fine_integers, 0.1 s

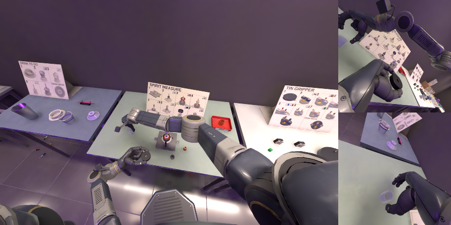R 569 191 70, 0 0 -100, 77 64 0, 60, tips 15 9 124, 24 84 126, 7 84 125, -10 41 66, -21 39 59. L 331 80 135, -21 -98 1, -98 21 0, 28, tips 15 -17 124, 15 -74 125, 7 -45 62, -10 -43 56, -22 -42 50. Base. Head -9 50. Camera 110 -11 730, 64 -10 -76, -15 -99 0
56931,19130,6984,13241,28452,39,5974,1506,940,12448,2417,8386,12554,685,8443,12501,-1023,4053,6577,-2124,3948,5949,33090,8037,13464,10425,-13024,10538,2788,1488,-1695,12428,1486,-7444,12537,658,-4523,6233,-1006,-4321,5574,-2174,-4202,5041,0,0,0,-1511,8685

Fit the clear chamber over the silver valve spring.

56932,19081,5943,13245,28449,32,5047,1507,1440,12448,2417,7886,12554,585,7943,12501,-1025,4053,6571,-2092,3951,5965,33082,8059,13466,10432,-13028,10531,1281,1598,-3495,12131,1640,-5747,12216,661,-4440,6291,-1019,-4346,5556,-2133,-4203,5037,-4,-1,0,-1527,8676
